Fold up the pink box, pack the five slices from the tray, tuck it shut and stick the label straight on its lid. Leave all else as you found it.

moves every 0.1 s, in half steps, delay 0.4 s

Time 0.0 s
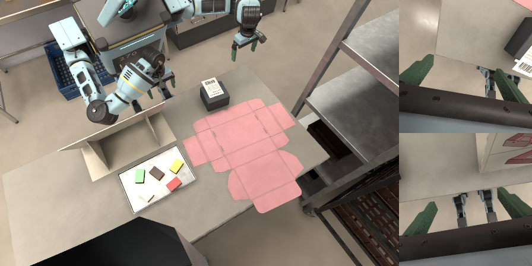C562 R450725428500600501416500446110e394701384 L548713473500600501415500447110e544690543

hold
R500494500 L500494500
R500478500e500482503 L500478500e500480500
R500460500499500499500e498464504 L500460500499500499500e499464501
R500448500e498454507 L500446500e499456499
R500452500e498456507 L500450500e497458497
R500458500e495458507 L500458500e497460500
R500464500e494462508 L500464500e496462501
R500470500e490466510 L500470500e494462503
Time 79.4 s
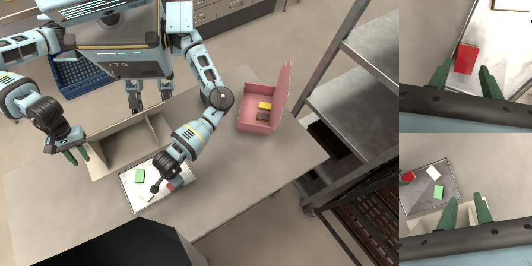C562 R391691325515592464408500461030e318632386 L464747323500600500434500575051e513686382

L500500500500500500497
hold
L500500500500500500497
hold
L500500500500500500497
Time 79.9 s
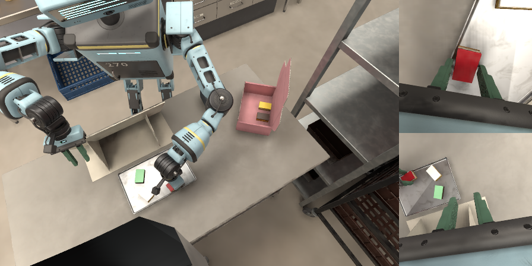C562 R391691325515592464408500461030e318632386 L464750323500600500435500576042e513687382

hold
hold
hold
L520464522500486500500
L544430544500472500497e568466527
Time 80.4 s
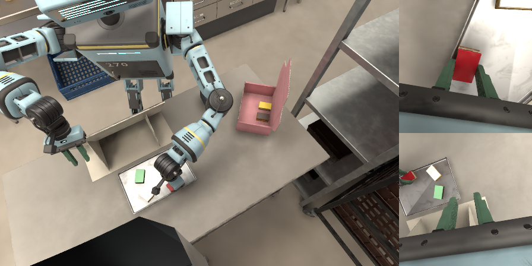C562 R391691325515592464408500461030e318632386 L464750322500600500435500576036e513687382

L567430569500460500496
L580454589500450500500
L587466600501444501500
L587466600501442501500
L587466600501442501500
L587468600503444500500
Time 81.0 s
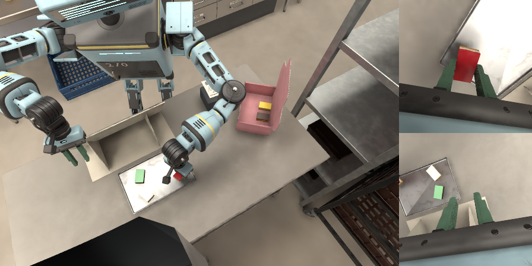C562 R391691325515592464408500461030e318632386 L477738336500600499416501555034e531682392

L588468601503444500500
L588468601500442500500
L588472601500442500500
L587478602501442501500
L589488603501442501500
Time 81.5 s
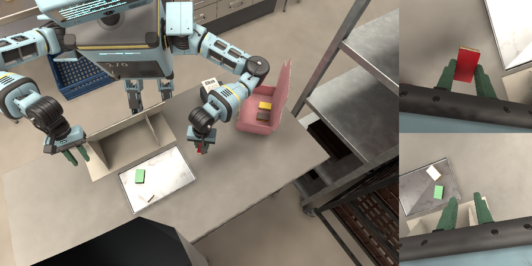C562 R391691325515592464408500461030e318632386 L500729363500600500400500506034e553676419

L589496603501442499500e510442646
L589500603501442499500e493444645
L588502601501442501500
L589504603501442501500
L589504603500444500500
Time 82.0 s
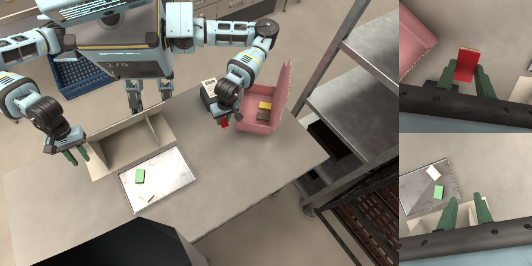C562 R391691325515592464408500461030e318632386 L524725390500600500411500454034e562661457

L589502603500444500500e448462611
L587504600500444500500e447474596
L579520591500448500500e455484569
L565534576501458499500e467490544
L538524544501476499500
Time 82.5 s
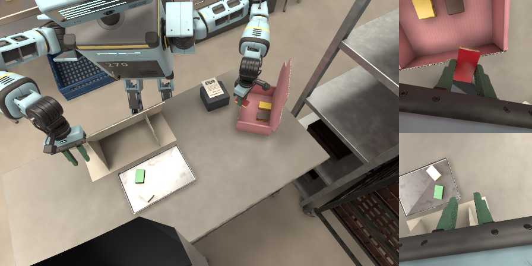C562 R391691325515592464408500461030e318632386 L550725420500600500453499412034e552647491

L514508515
hold
hold
L499536499500500500500
L499572499
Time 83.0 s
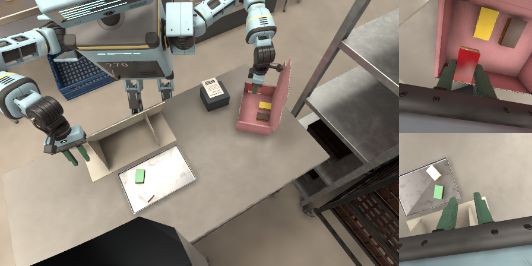C562 R391691325515592464408500461030e318632386 L561730433500600500476500403034e544645502

L500584500e525524471
L500576500e522526474
L500554500e516520479
L500530500
L500512500
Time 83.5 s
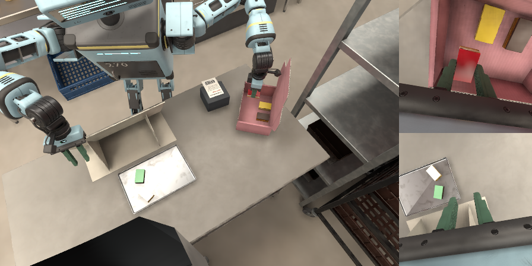C562 R391691325515592464408500461030e318632386 L561745433500600500476500403034e548648498

L500504500500500500496
L500504500500500500509
hold
L500504500500500500497
L500502500500500500509
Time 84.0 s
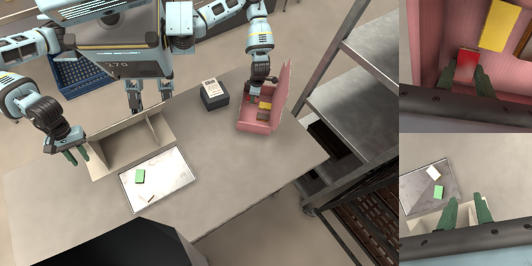C562 R391691325515592464408500461030e318632386 L561750433500600500476500403033e550650495

hold
L500502500500500500497
hold
hold
R500462500 L500500500500500500514
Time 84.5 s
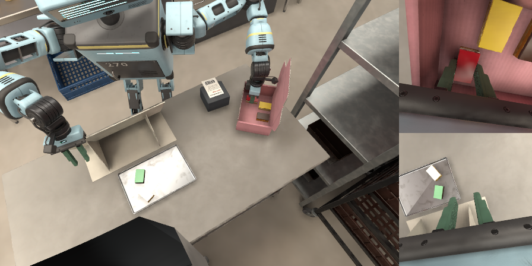C562 R391691325515592464408500461030e318632386 L561751433500600500476500403033e550650495

R500430500 L500492500
R501444501 L500446500
R499482501 L496398498e470472536
L475386479500510500500e476476527
L452404457501520501500e496488501
R501500499 L429444435501532501500e521500467
L411480416501542501503e544516435
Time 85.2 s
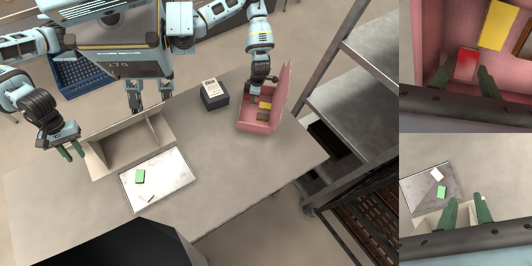C562 R392681325515592464408500461030e318629387 L561743433500600500476500403047e547647499

L402496408500544500500e553530410
L402498408500544500500e552538394
L403498410500544500500e546546379
L403498410500544500500e538552370
L402496408500544500500
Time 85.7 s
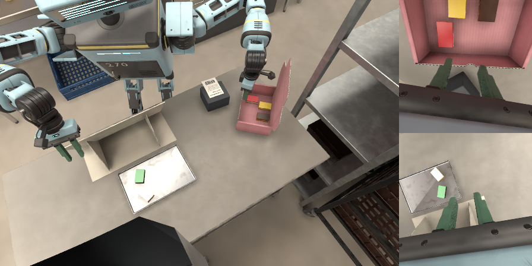C562 R391681325515592464408500461030e318629387 L544726417500600500452500412050e553649488

L402496408500544500503
L403498410499544501500
L402498411499544501500
L403496410500544500500
L403496410500546500500e447538361
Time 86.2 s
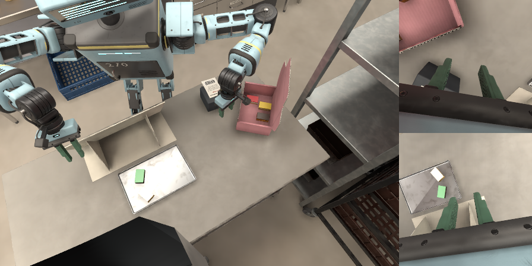C562 R391681325515592464408500461030e318629387 L518726393501600500421501439050e562663452

L402498411500546500500
L400498413500542500500
L397500418500532500500
L393502425499522501500
L387504433
